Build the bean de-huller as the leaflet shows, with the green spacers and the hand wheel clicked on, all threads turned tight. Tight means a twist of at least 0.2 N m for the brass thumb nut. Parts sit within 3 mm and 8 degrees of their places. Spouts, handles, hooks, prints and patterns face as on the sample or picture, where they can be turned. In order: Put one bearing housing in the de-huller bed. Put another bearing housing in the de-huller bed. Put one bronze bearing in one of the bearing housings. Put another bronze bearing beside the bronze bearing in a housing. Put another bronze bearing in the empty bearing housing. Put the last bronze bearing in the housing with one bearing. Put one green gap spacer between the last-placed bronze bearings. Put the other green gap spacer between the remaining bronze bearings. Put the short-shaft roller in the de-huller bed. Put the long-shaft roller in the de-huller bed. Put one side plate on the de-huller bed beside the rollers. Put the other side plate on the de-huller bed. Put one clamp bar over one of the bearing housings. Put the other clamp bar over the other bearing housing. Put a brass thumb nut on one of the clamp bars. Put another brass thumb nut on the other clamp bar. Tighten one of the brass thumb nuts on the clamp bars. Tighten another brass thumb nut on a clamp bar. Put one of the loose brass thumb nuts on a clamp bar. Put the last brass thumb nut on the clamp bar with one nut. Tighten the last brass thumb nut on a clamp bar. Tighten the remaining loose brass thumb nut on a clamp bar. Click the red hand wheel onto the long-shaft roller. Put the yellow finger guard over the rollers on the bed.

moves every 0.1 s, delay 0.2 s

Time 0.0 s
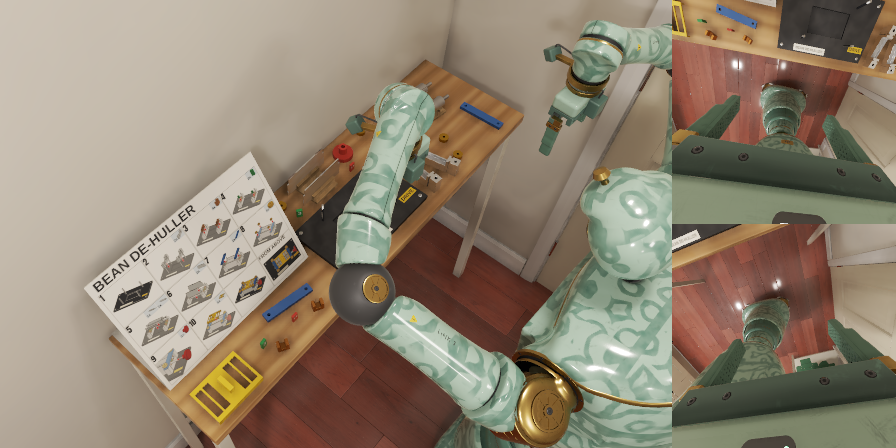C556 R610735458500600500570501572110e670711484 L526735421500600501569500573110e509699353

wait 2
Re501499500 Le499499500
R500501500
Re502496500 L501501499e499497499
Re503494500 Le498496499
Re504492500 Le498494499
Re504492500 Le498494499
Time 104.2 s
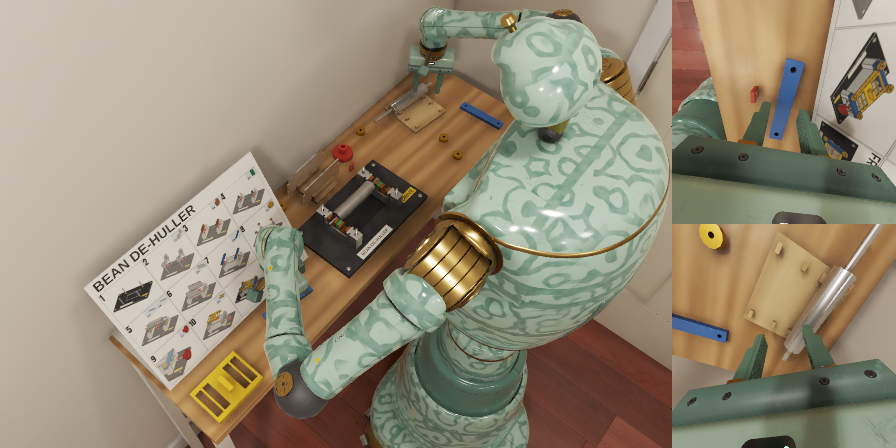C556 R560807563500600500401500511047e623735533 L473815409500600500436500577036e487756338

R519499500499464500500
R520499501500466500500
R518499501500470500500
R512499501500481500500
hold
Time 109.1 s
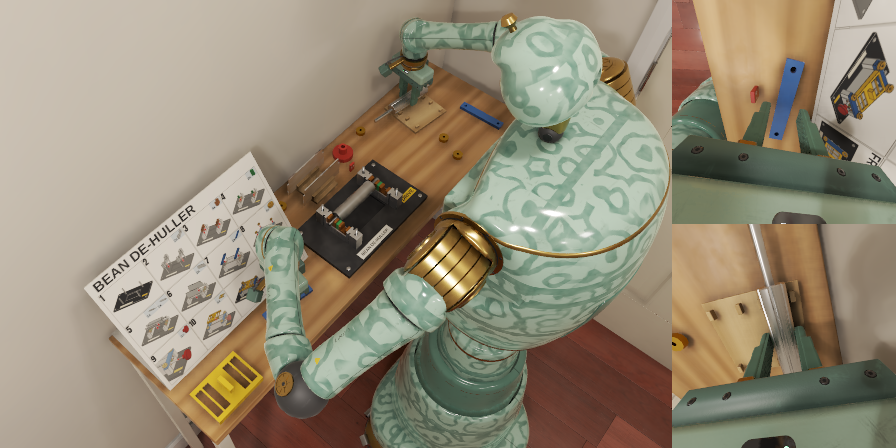C556 R549815563500600501434499575030e610740530 L473815409500600500436500577036e487756338

R497458495503481503500
R494447486505469504500
R490452473506462504500
R486465461507459504500
R485480455508458503500
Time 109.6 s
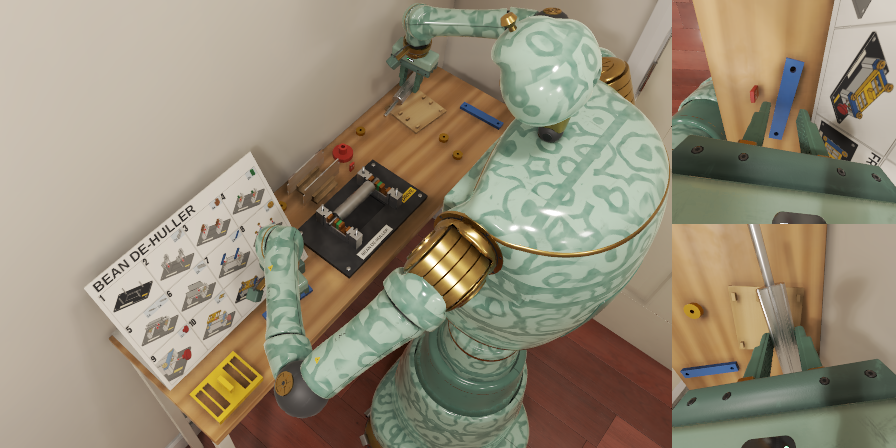C556 R547798558495600505413493548030e617735533 L473815409500600500436500577036e487756338

R484490452509458502500
R484495451509458502500
R485496452510458501500
R486497454512459500500
R486497455512460499500
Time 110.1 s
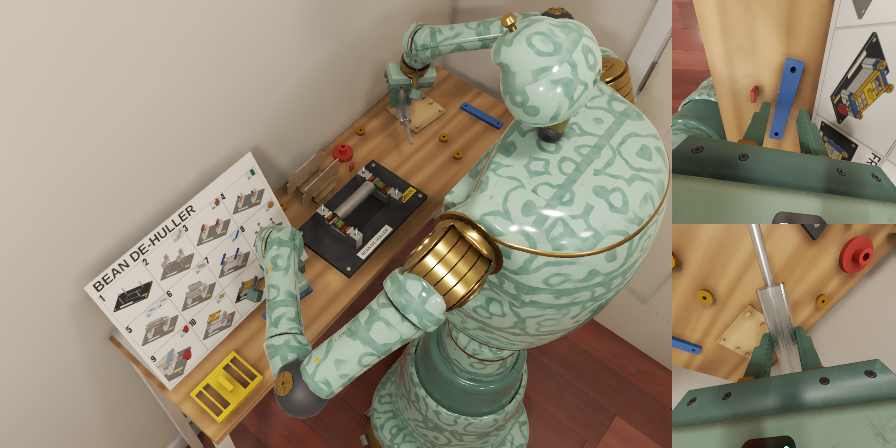C556 R539792534485598514405489471030e619734533 L473815409500600500436500577036e487756338

R485497454513460499500
R485496454514460498500
R486497454515461497500
R486497455516462496500
R486497454516463496500
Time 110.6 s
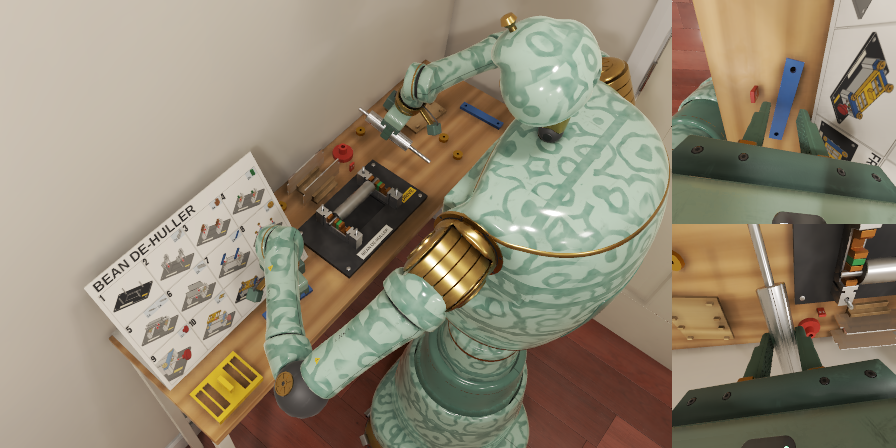C556 R531792510474594523451508413030e610739531 L473815409500600500436500577036e487756338

R486497452517462495500
R485497450519462494500
R485499449519464494500
R485507449520465493500
R486517453520467493500
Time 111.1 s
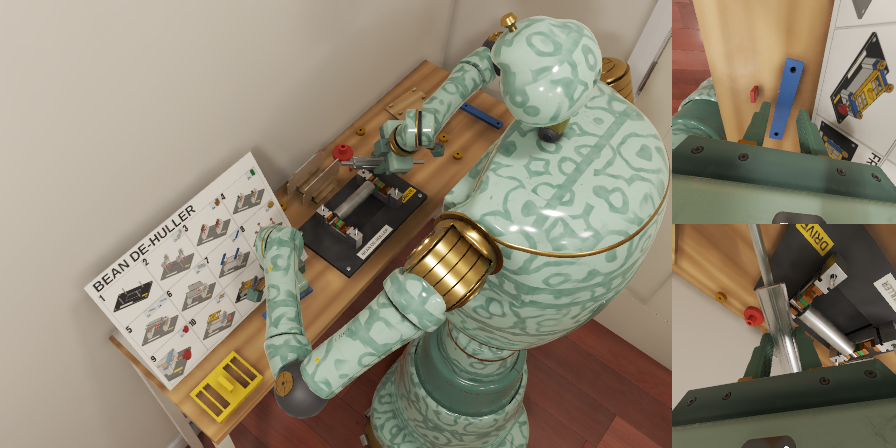C556 R523792485465588532521541411030e590743523 L473815409500600500436500577036e487756338

R491523468516474494500
R497525484510482496500
R501516495505491498500
hold
R501498501
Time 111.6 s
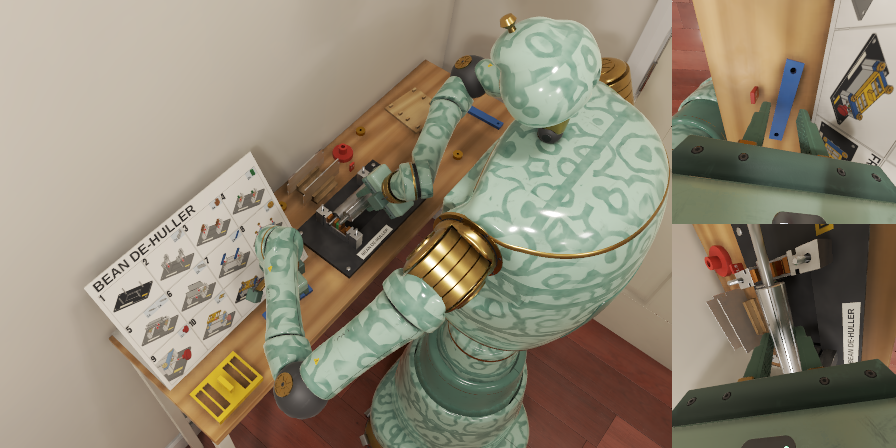C556 R517804468458583537562557446030e574747510 L473815409500600500436500577036e487756338

hold
R501499500
R501503501
R501506501501499500500
R501506500
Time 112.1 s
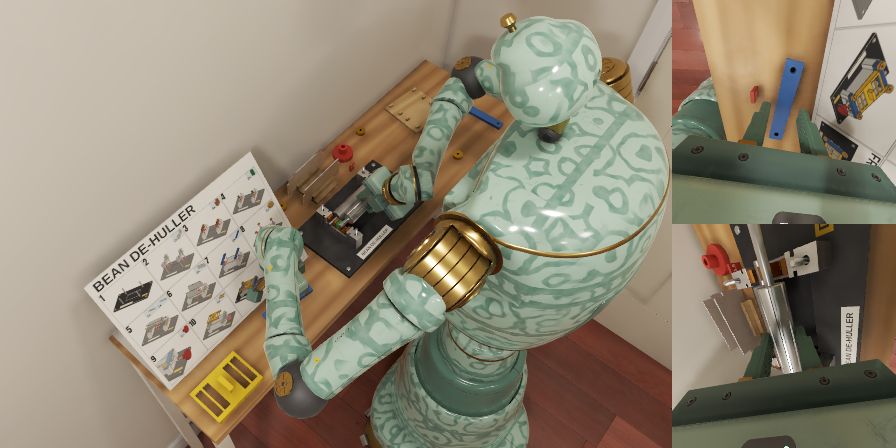C556 R517804468458582537562557446030e574747510 L473815409500600500436500577036e487756338

R500504499
R501506499
R501507499
R501506500
R501503500
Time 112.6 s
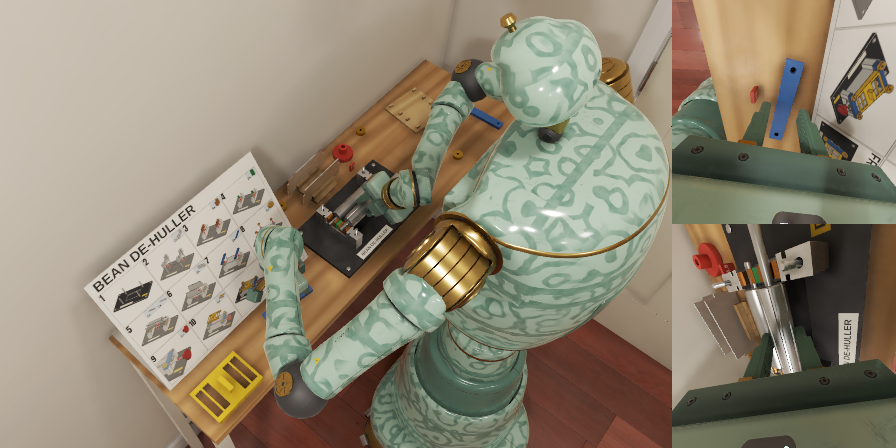C556 R517809469457582537563557447030e574749509 L473815409500600500436500577036e487756338

R501500499
hold
hold
R500499500501500500510
R500499500501500500504
R502498499
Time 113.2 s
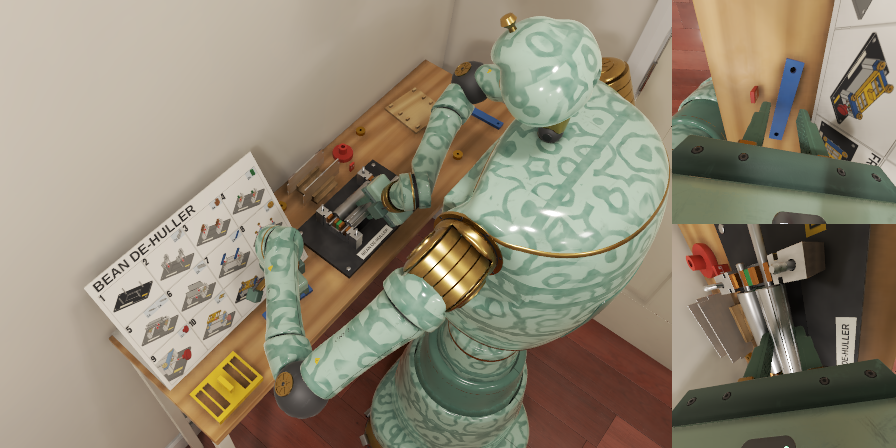C556 R517811469458582538563557447030e574750508 L473815409500600500436500577036e487756338

R505492496
R509484493499501500500
R511479492496505501500
R510478493492511503486
R502482499487522505500
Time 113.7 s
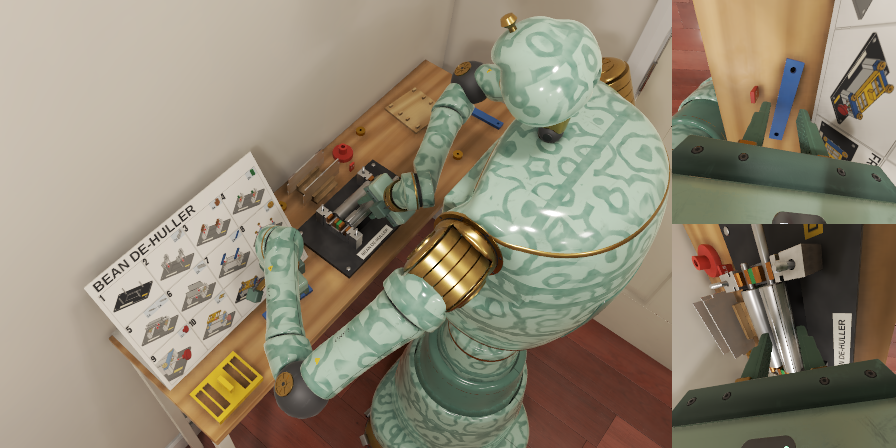C556 R519807467458582538563557447034e574749508 L473815409500600500436500577036e487756338

R493486505482531506500
R488491509480535507500
R486495511481535507500
R486498512482536506500
R486499511482536505500
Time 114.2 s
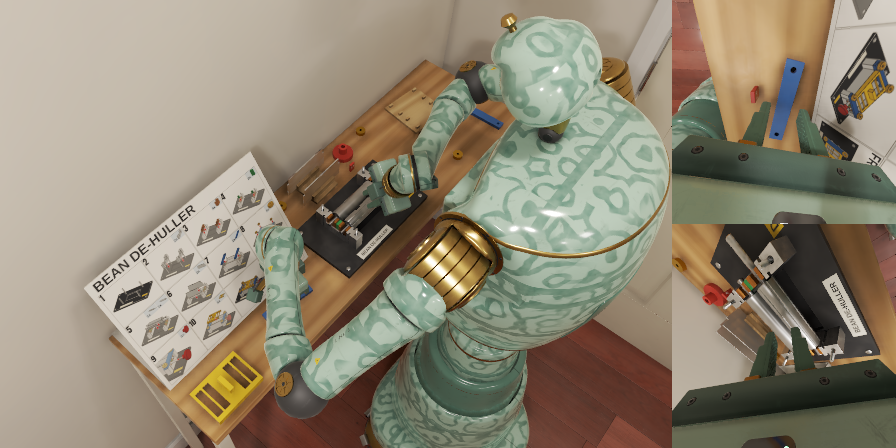C556 R518799467464587533526543414020e576751509 L473815409500600501436500577036e487756338

R487499511483537505500e502507496
R487499510484538504500
R487501510485538504500
R486500510485538503500
R487500510486538502500
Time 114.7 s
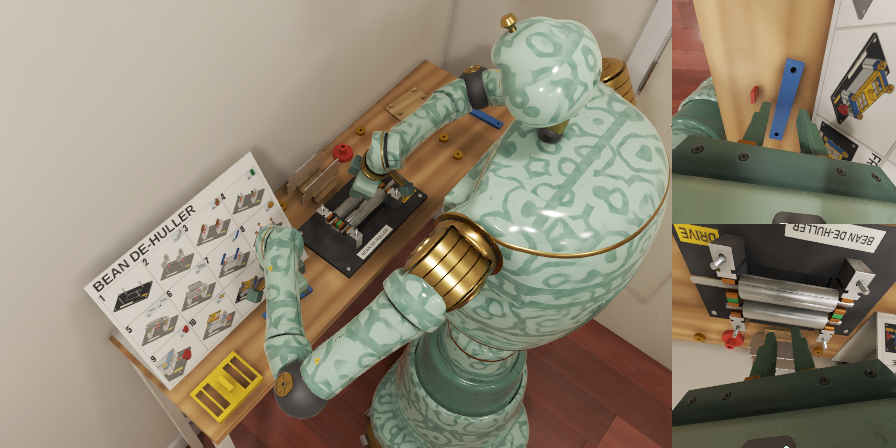C556 R511798473475594524459512409020e577753508 L473815409500600500436500577036e487756338

R488500511488539501500
R487500510489539501500
R487500510489539500500
R486500510490540499500
R486500511491540499500
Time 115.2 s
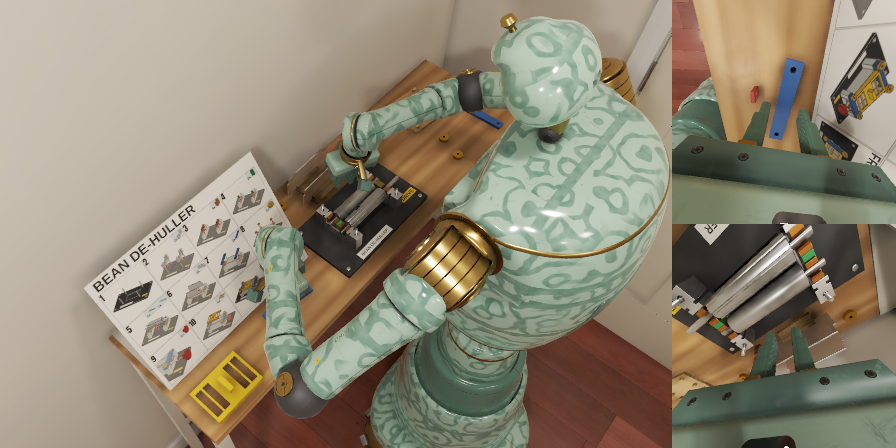C556 R503798479485598515409492459020e574753505 L473815409500600500436500577036e487756338

R486501511492540498500
R486501512492540497500
R484500512494539497500
R485500511495534496500
R491500507497521498500
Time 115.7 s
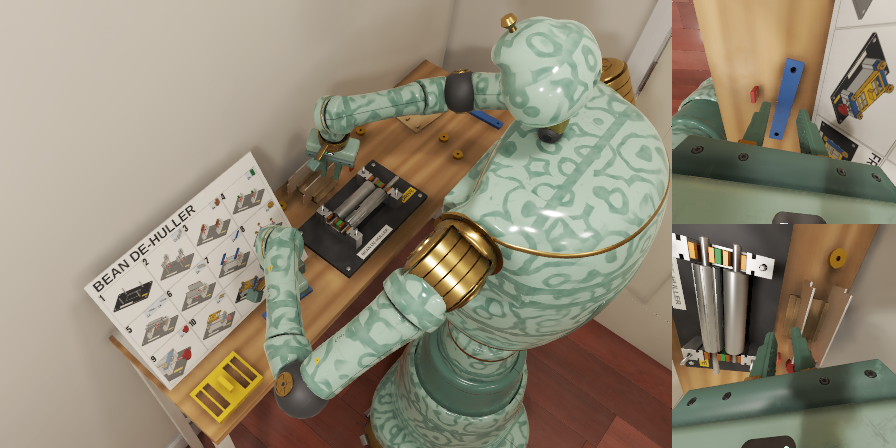C556 R495799485496600505406494534020e567749501 L473815409500600500436500577036e487756338

hold
hold
hold
R500506500502500501500
R500512501503500502500
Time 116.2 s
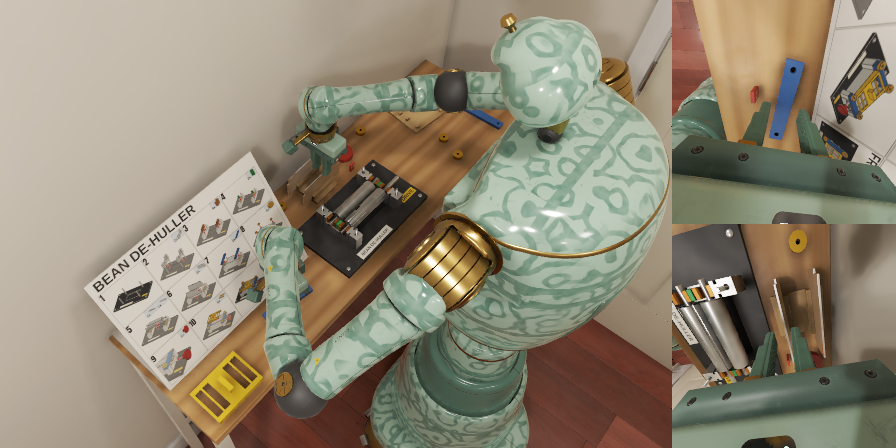C556 R491799488499600501422499563020e563746498 L473815409500600500436500577036e487756338

R500515502504500502500
R500513502504500502500
R500509501
R500505500
R500502500
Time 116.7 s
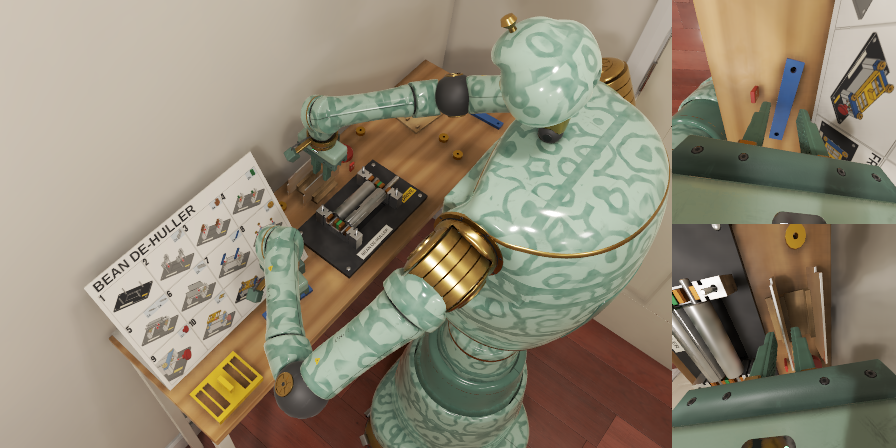C556 R491804489497600506422494563020e564749497 L473815409500600500436500577036e487756338

hold
hold
R501499500500500501480
hold
R500500500500500500500
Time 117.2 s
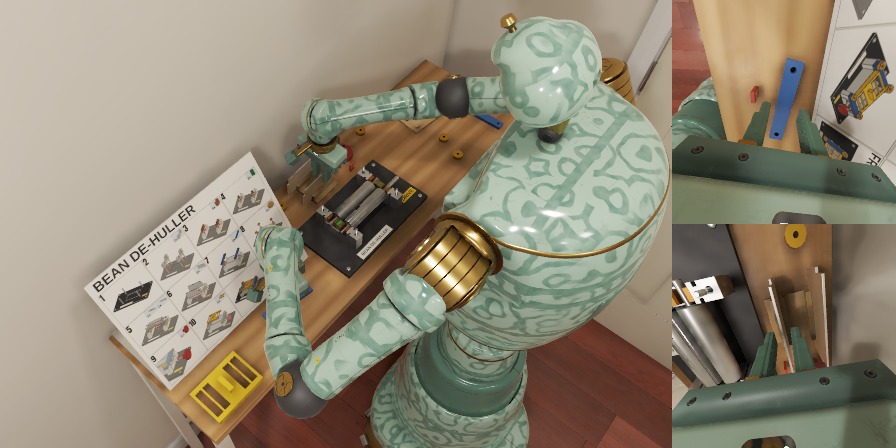C556 R491806489497600507422493563020e564749497 L473815409500600500436500577036e487756338

hold
R500500500
hold
hold
R500491500
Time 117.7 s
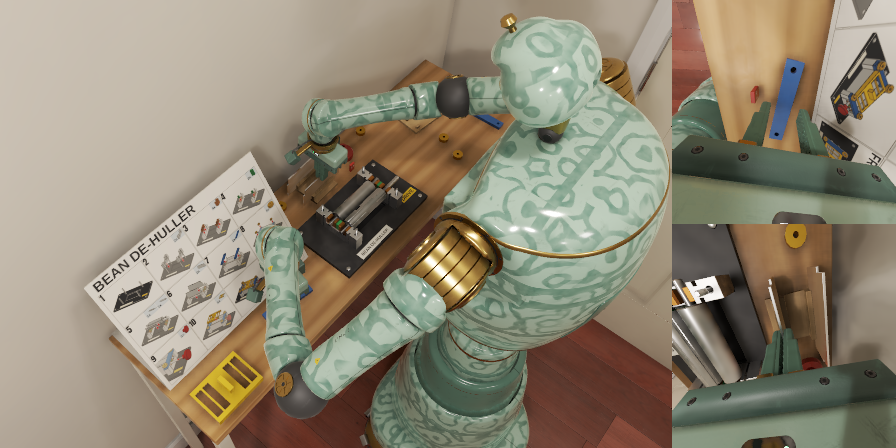C556 R491806489496600507422493563002e564749497 L473815409500600500436500577036e487756338

R500481500
R501471500
R504465498499500499500
R512460492497501498500
R522463484497501497500
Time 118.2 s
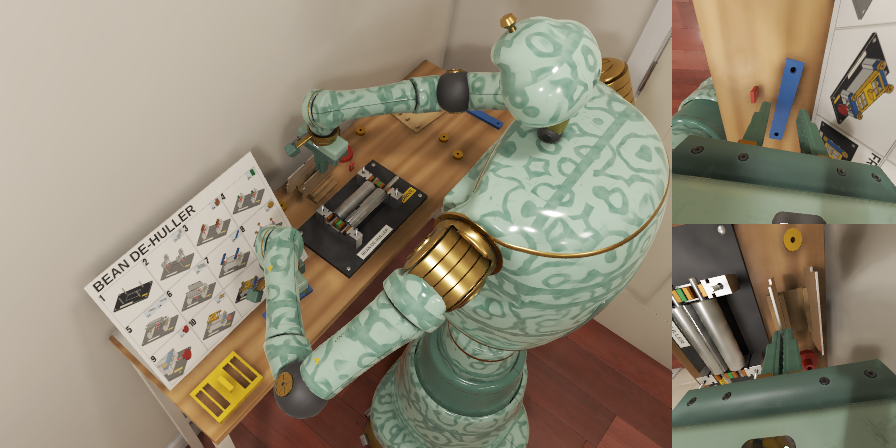C556 R491797489496600507422493562002e564747499 L473815409500600500436500577036e487756338

R531480477497501497500
R535499473497501497500e515508510
R526514480497501497500
R514519489498501498500
R505514496
